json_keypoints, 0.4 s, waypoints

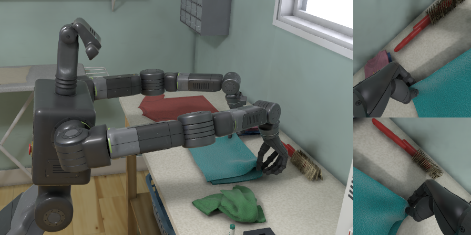R 676 -133 894, -35 0 -94, 94 0 -35, 3, tips 15 26 124, 21 44 123, 4 44 124, -12 47 122, -27 66 109. L 676 121 893, -35 0 -93, -93 0 35, 3, tips 14 -28 124, 21 -45 124, 4 -46 124, -13 -47 122, -27 -49 109. Base. Camera -1 -1268 1638, 27 87 -40, 96 -28 3
{"right": {"points": [718.1, -132.9, 1006.7, 665.2, -132.8, 898.4, 686.3, -132.9, 890.4], "thumb": [15.1, 26.3, 124.4], "index": [20.9, 43.5, 123.2], "middle": [3.9, 44.3, 124.3], "ring": [-12.2, 47.2, 121.7], "little": [-27.2, 66.2, 109.2]}, "left": {"points": [718.8, 121.2, 1005.2, 665.5, 121.1, 897.1, 687.0, 121.0, 888.9], "thumb": [14.3, -27.6, 124.2], "index": [20.5, -45.4, 123.9], "middle": [4.0, -45.8, 124.5], "ring": [-12.8, -47.3, 122.0], "little": [-27.2, -49.4, 109.5]}, "base": [0.0, 0.0, 0.000]}

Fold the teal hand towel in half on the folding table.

{"right": {"points": [732.2, -132.5, 1000.1, 678.0, -132.3, 892.6, 696.5, -132.4, 885.1], "thumb": [16.9, 43.6, 119.7], "index": [19.9, 38.4, 120.8], "middle": [4.4, 41.9, 122.9], "ring": [-12.2, 48.1, 121.7], "little": [-27.0, 66.0, 109.2]}, "left": {"points": [731.5, 120.7, 999.4, 677.9, 121.0, 891.6, 696.5, 121.0, 884.2], "thumb": [16.0, -44.5, 119.4], "index": [19.5, -37.7, 120.8], "middle": [4.5, -42.1, 123.0], "ring": [-12.8, -47.7, 122.0], "little": [-27.1, -49.3, 109.5]}}
